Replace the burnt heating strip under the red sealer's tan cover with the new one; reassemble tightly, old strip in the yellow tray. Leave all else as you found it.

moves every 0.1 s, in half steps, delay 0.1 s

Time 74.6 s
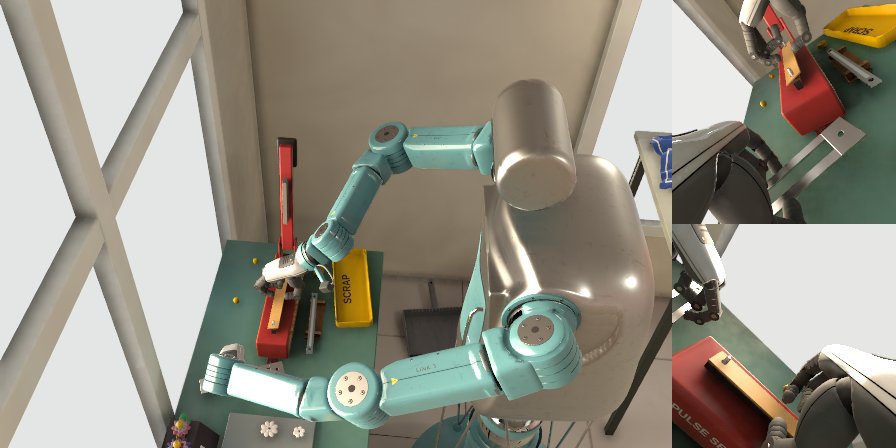C545 R468814510491600502401491510014t517527607i517566608m506545570e532754570 L450828464507600504523502403018t517476606i517431608m506455563e511759412

Rt500497500
hold
hold
R500502500
Rt501506500i501494500
R500502500
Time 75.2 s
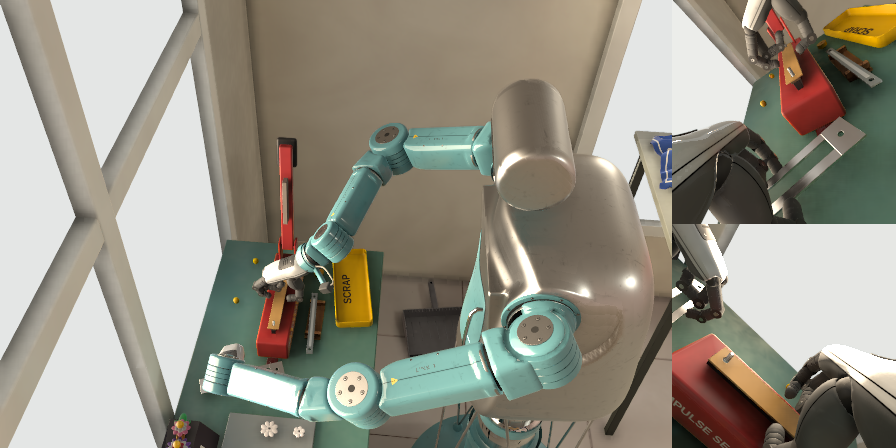C545 R468815510491600501401491510020t517522607i517571608m506543574e533755570 L450828464507600504523502403018t517476606i517431608m506455563e511759412

R500502500499502497500
Rt500502499i501494499
R500500500500500500500t499496499
Rt499497499i500499499
Rt500501499i500499499m500500498
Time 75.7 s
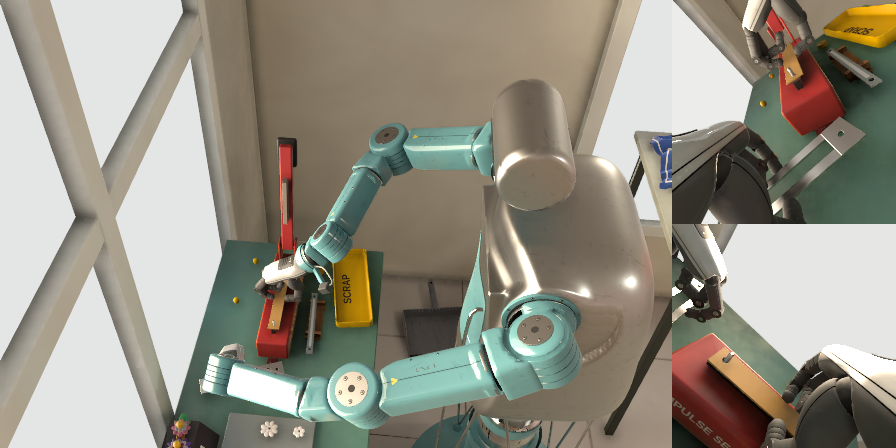C545 R468816510492600501401492511012t517526607i518563608m506543574e533755570 L450828464507600504523502403018t517476606i517431608m506455563e511759412

Rt500502499m500500497
R502498501t500502500i500498500
R502496501t500502500m500500497
R502492501i500497499m500500497
R502488501m500500497
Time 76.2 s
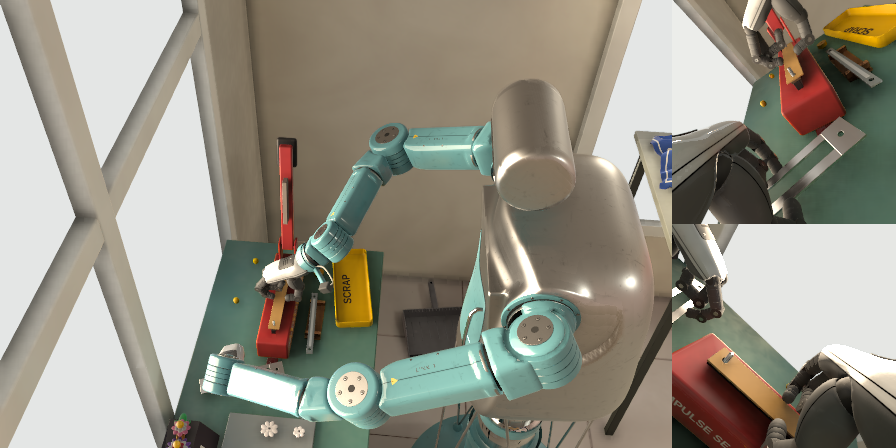C545 R468815510492600501401492510011t517527606i518563608m506543570e533755570 L450828464507600504523502403018t517476606i517431608m506455563e511759412

R500486500t500502500i501496499
R500488500
R500488500m500501499
R500486500
R500484500
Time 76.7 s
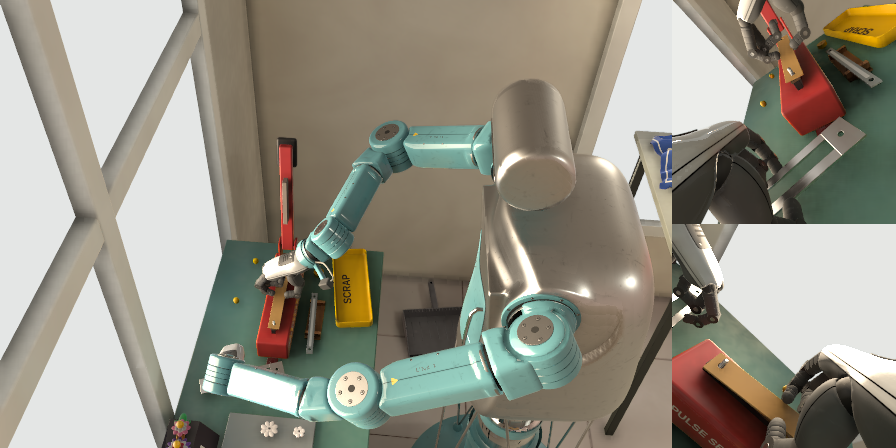C545 R468812510492600501401492510011t517528607i518562608m506544568e533754571 L450828464507600504523502403018t517476606i517431608m506455563e511759412

R500484500
R500490500
hold
R500498500
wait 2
R500496500
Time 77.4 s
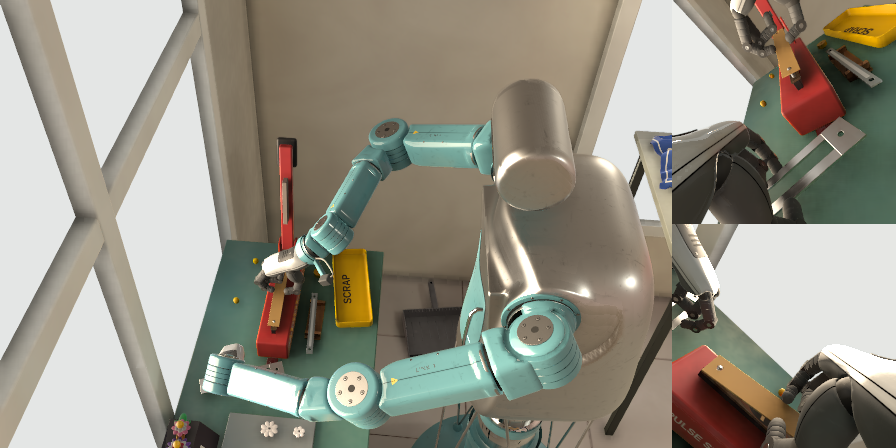C545 R468809510492600501401492510011t517528607i518562608m506544567e532753571 L450828464507600504523502403018t517476606i517431608m506455563e511759412

R500492500
R500488500
R500486500
R500490500
hold
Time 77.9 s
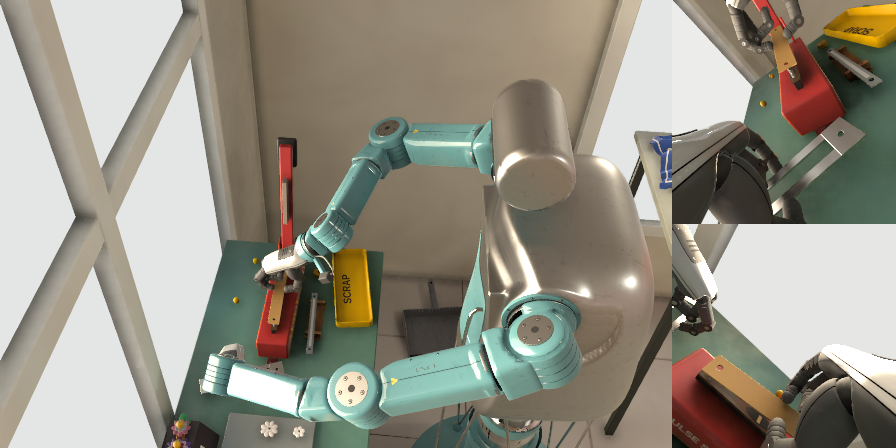C545 R468807510492600501401492510011t517528607i518562608m506544567e532752571 L450828464507600504523502403018t517476606i517431608m506455563e511759412

hold
R484496490500502500500
R464490481500506500500e477490468
R438490467501508498500e465488443
R418498455499508497500e459492419
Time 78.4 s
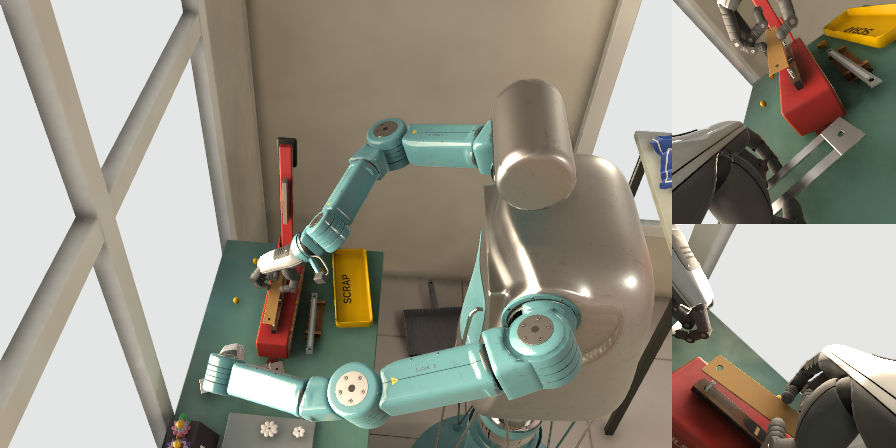C545 R466806509492600501401492511011t517528607i518562608m506544567e530751568 L450828465507600503523502403018t517476606i517431608m506455563e511759412

R410512450499510497500e461500401
R413530453500512500500e469508391
R431560462500512500500e484522392
R452586474500510500500e498532399
R477596487500510500500
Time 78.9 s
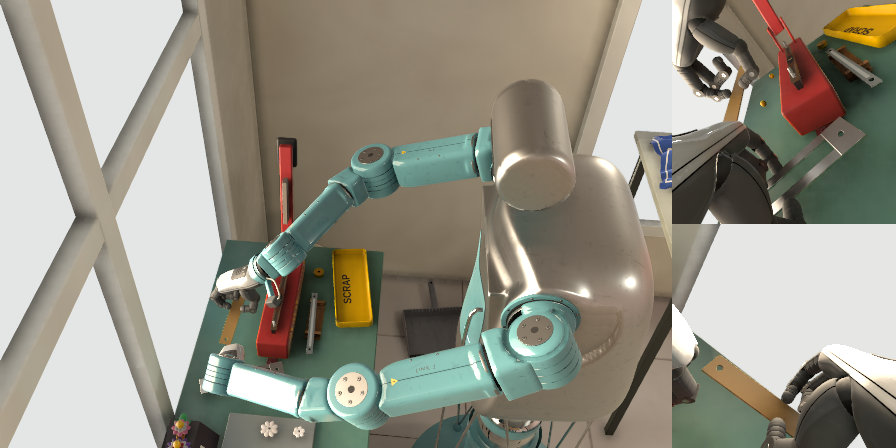C545 R444812497495600501402495521011t517528607i518562608m506544567e522752543 L450828464507600504523502403018t517476606i517431608m506455563e511759412

R491590497500508500500
R500570500500506500500
R500544500
R500522500
hold
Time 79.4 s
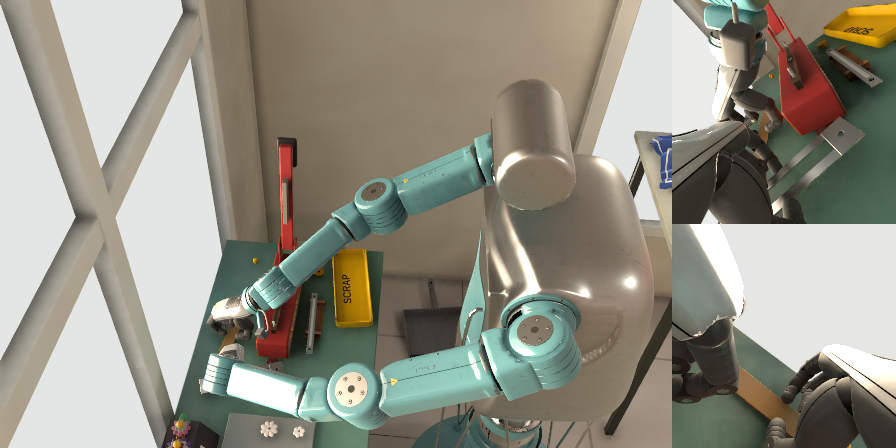C545 R441831495496600501404496527011t517528607i518562608m506544567e524759526 L450828464507600504523502403018t517476606i517431608m506455563e511759412

hold
Ri500498499
Rt500500499i500499500
Rt500499500i500501500
Rt500498500i500501500
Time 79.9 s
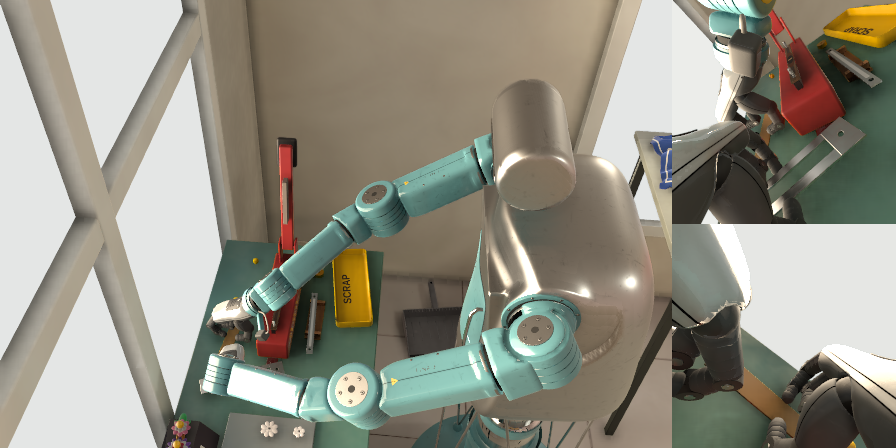C545 R441832495496600501404495527011t517528607i518563609m506544567e525760526 L450828464507600504523502403018t517476606i517431608m506455563e511759412

Rt500497501i500502500
Rt500496501i500503500 Lt499494497
Rt499493501i499507500m500500501
Rt499492501i499507499m500499504
Rt499493500i499505499m500499505
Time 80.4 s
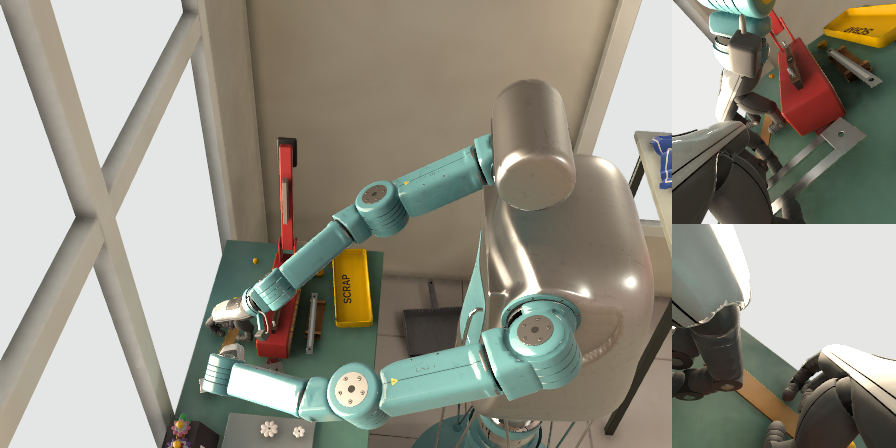C545 R441832496496600502404495527018t517523607i518568609m506544568e525760526 L450828464507600504523502403018t517476606i517431608m506455563e511759412

Rm500500505
R500500500m500500503
R500486500t500499500m500500502
R502466501499498502500t500501500i500497500
R505440504499494502500t500505500i500495500
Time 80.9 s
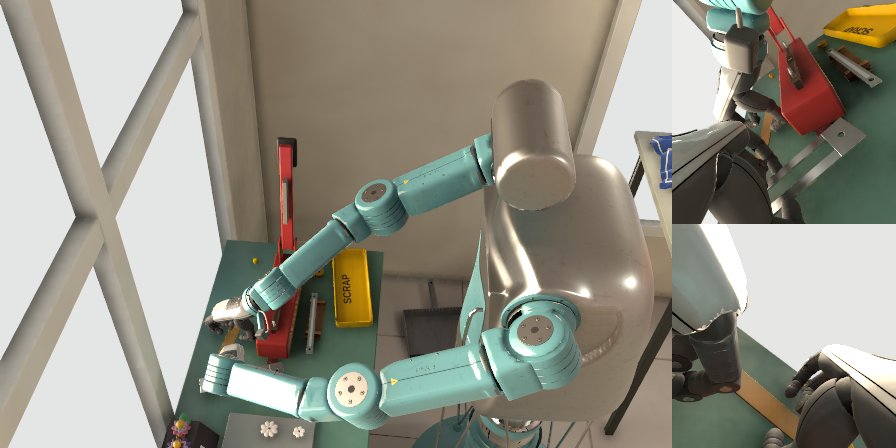C545 R441830495496600501404495527024t516518607i517571608m506543574e524760526 L450828464507600504523502403018t516476606i517431608m506455563e511759412

R512422509500492500500t501505500
R528420517500490500500i501496500e491464588
R550428527500488500500t501504500i500498500
R569454538500488500500
R582476545500488500500t500503500
